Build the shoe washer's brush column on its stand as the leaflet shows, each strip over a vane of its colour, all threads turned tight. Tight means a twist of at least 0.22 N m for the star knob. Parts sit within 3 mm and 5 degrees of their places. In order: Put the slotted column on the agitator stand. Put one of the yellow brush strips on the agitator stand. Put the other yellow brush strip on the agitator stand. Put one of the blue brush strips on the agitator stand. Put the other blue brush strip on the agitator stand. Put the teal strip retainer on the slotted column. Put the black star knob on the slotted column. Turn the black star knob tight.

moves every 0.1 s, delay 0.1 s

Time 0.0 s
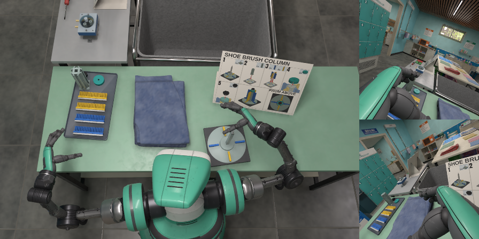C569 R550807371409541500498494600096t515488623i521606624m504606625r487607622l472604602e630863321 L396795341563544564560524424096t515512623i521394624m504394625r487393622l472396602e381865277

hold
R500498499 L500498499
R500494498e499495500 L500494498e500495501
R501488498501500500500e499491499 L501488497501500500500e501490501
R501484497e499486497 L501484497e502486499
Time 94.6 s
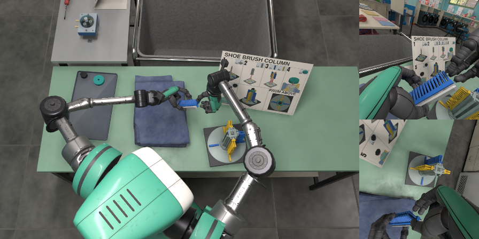C569 R525806388438577514569562464011t515533625i524559626m506560626r490540566l478539560e565748310 L510822395570564468459499409038t514479624i524427625m506426625r490457556l478459551e385778366

R491510501501500500500t500501499i500497499m500498499
R492510501t501506498i499495498m500496498r500500499l501500499 Lt505473493m500514496
R493509501r500500497l501500497
Rt502511497i499494498m500496498
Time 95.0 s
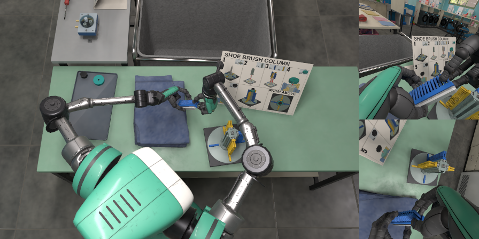C569 R522809388438577514569563464011t515532625i524558626m507559625r490540565l479539559e564749311 L509823395569565468459499409038t512480624i524428625m506426625r490457556l478459551e385778366

Rt502512497m499495499r500500497
Rt502513496i499494498m499495498r500500497l500500498
Rt502514496i499493498m499494498l500500498
Rt502515495r500501498l500500498
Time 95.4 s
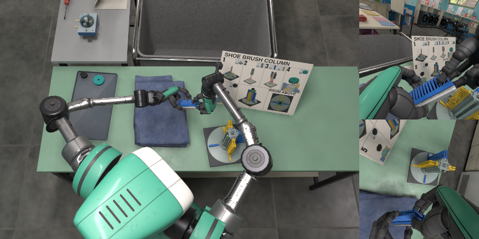C569 R522810388438577514569563464011t515532624i524558626m506559625r490540562l479539556e564749311 L509823395569564468459499409038t513480624i524428625m506426625r490457556l478459551e385778366

Rt502516495i499492498r500501498l500501498 Lt507473493i498511498
Rt502517494i498492497m500493497r500501498l500501498
hold
Rt502516495r500501498l500501498
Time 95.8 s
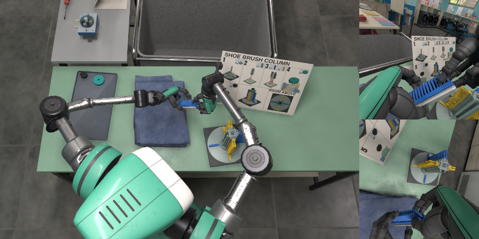C569 R522810389438577514569562464010t515533624i523558626m507559625r490541559l478541553e564749311 L509823395569564468459499409038t513480624i523428625m506426625r490457556l478459551e385778366

Rr500501498
Rt502517494i499491497m499492497l500501498 Lt505480495i500509498m500510497
Rr499501498 Lt502493499i500503499m500503499
Lt500501500i500499500m500499500
R499500500499501501500 Lt500501500i499498500
Lt500501500i500498500m500498500
R500500500500500500500 L498498501t501502500i500498500m500498500
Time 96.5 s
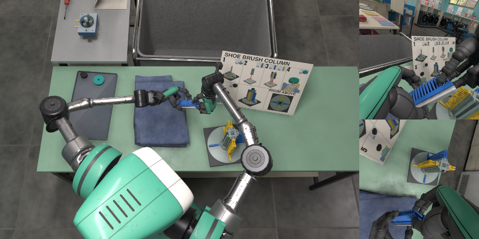C569 R522810388437577514569563463010t515533624i524558626m506558625r490542556l478542551e564750312 L510822395570564468459499409042t513482624i523426625m506425625r490457556l478459551e385778366

L495495502t501506500i500495500m500494500r500501501l500501501
R502497500 L490492504t502511500i500489500m500490500r500500503l500501504
R504494499501499500500 L485490507500499501500t501513500i501486500m500487500r500502506l500501503
R507491497502497498500t502516495m500493497r500501500 L478491510499498503500t501509500i501490500m500492500r500501503l501501506
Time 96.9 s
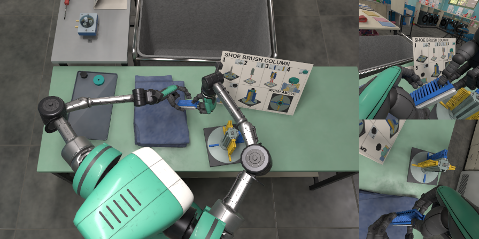C569 R522809389438577514569563464010t515533624i524558626m506559626r490542556l478542551e564749311 L507820396570564468459499409057t514490625i523418625m506417625r490457558l478460553e382776364

R509489495504494496500 L472495513498496505500t501504500m500496500r500502506
R510487492507488492500 L465504517497493507500
R512487490510483489500t501511497i498494498m499495498e511481483 L459512520497491510500r500501504l500500502
R511488488512479487500t502512497e512479480 L455518523496489512500r500500502
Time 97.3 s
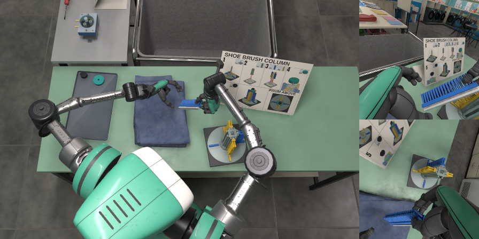C569 R526805386443581512578559479010t515533624i524558626m507559626r490543556l478542551e568744306 L493820403566569472467493406070t515496625i524411625m506411625r490460564l479460558e375772358

R511489486513475485500t502513496i498493498m499494498 L453521524496488514500
R511489486513473484500t502516495m499494497 L453522525496487514500r500500501
R511489486511472484500i499491497 L453522525496486513500
R510490486510472484500t501515495 L452523525497485513500
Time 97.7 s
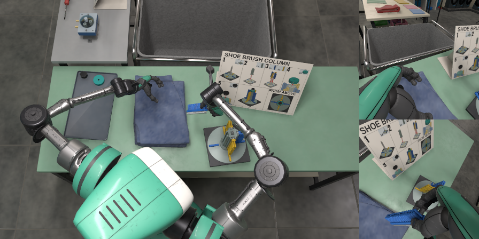C569 R531801381456589510589543514011t516533624i523558626m506558626r490543556l478542551e573738299 L475828412558578477484484403070t515496625i524411625m506411625r490460566l479460559e372771354

R510490487509472485500i499492497e513490476 L453523525498485513500
R510490487507471485500e513491475 L453523525498485513500
R510490487506470485500e513494475 L453522525498484512500
R510490487505469486500e514497474 L452522525499484512500
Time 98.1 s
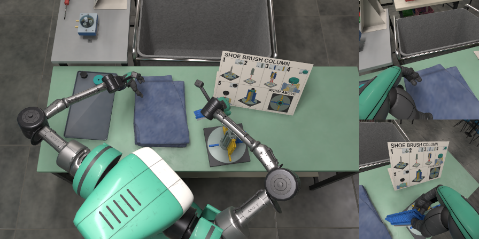C569 R536797375474596507581518556010t515533624i524558626m506558625r490543556l478542551e579734289 L454838423546587485510479403070t515496625i524411625m506411625r490460566l479460559e370771352

R511490486503469486500t502517495i498491497m500493497 L452523525500484512500
R511490486501469486500 L453524524501484511500
R510491487500469486500 L453524524501483511500
R510490487499469487500t501514496i499492497m500494498e510504477 L453523525501483510500
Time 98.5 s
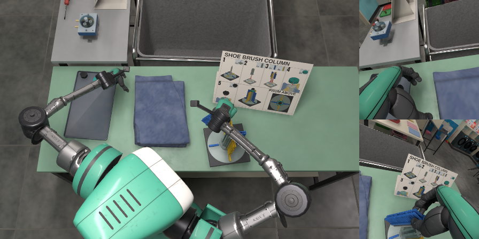C569 R542793369493600503549501587010t515533624i524558626m506558625r490543556l478542551e585734278 L432848434534594494536482408070t515496625i524411625m506411625r490460566l479460559e371771353

R511491487497470487500t501511496i499493497m500495498e509503478 L454523526502483509500
R511497489497473489500t501510497i499494498m500496498e508506483 L453524525503483509500
R511502491497478491500 L454523524503483509500
R511509493497484493500t501512496i499494498 L458522522503484508500
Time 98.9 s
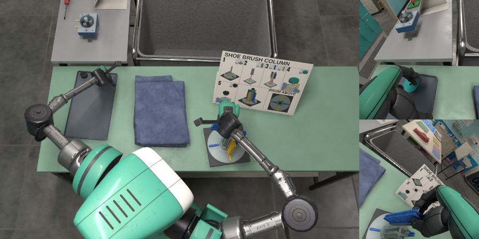C569 R547790364513599500503499600011t515532624i524558626m507559625r490543556l478542551e589737268 L408860446519598504562491422070t515496625i524411625m506411625r490460566l479460559e376776358

R509513496498490496500t501513496i499493498m499495498 L465518519503487507500
R506513498 L475513514503490506500
R504510499t502514496i499492498m499494498 L484508509502494504500e508503507
R502506500500500500500 L493504504501497502500
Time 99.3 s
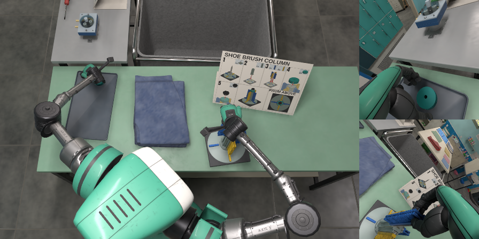C569 R551795362518598500491502600011t515533624i524558626m506559625r490543556l478542551e591740266 L395866453509599510574500433070t515496625i524411625m506411625r490460566l479460559e379779361

hold
Rt501512496
Rt501511497
Rt501510497i498494497m500495498
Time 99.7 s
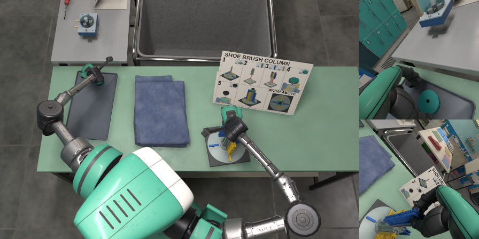C569 R551796362518598500490502600011t515533624i524558626m506559626r490543556l478542551e591740266 L393867454507599511576501435070t515496625i524411625m506411625r490460566l479460559e381779362

R500500500502501499500 L501504500
R499500501503502497500i499495498m500496498 L501509499
R499500502504502497500t501512497i499494498 L500514498
R499500503504502497500t502514496i499493498m500495498 L500516498
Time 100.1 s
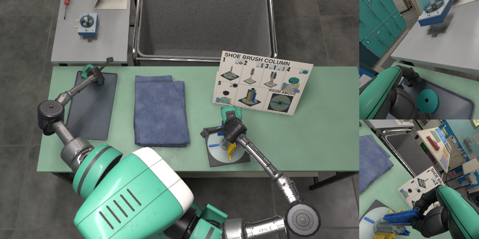C569 R551796363520598502492499600011t515532624i524558626m506559626r490543556l478542551e591740266 L393870453507599511576502435070t515496625i524411625m506411625r490460566l479460559e382781363

Rm500494498 L501516499
R500499500501501500500 L500513500
Rt501512496 L500510499
L500507499
